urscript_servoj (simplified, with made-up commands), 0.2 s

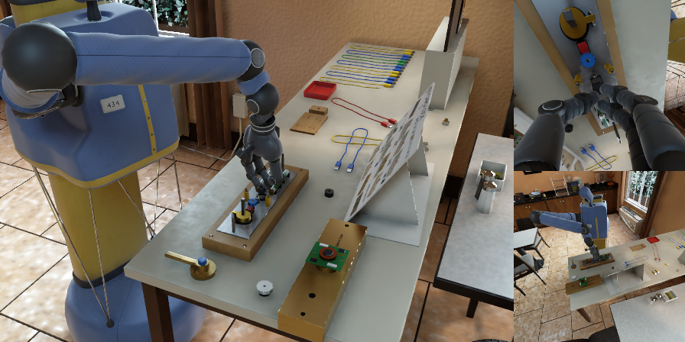R joints 118 21 -108 111 -62 30 10, 634 64 94, -15 18 -97, -98 9 17, 0, tips 0 -12 175, 15 10 178, -15 7 177. Torso joints 486. Base. Camera 1390 -781 816, -58 63 -52, 74 67 -1
servoj([2.0625, 0.3726, -1.8784, 1.9436, -1.0895, 0.5243, 0.1720])
rq_move(255)
set_thumb([0.000, -0.012, 0.175])
set_index([0.015, 0.010, 0.178])
set_middle([-0.015, 0.007, 0.177])
set_torso([0.486])
set_base([0.000, 0.000, 0.0000])

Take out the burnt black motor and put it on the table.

servoj([2.0850, 0.3483, -1.8783, 1.8999, -1.1076, 0.5619, 0.1535])
set_thumb([0.000, -0.010, 0.175])
set_index([0.015, 0.008, 0.177])
set_middle([-0.015, 0.007, 0.176])
set_base([0.000, 0.000, -0.0002])
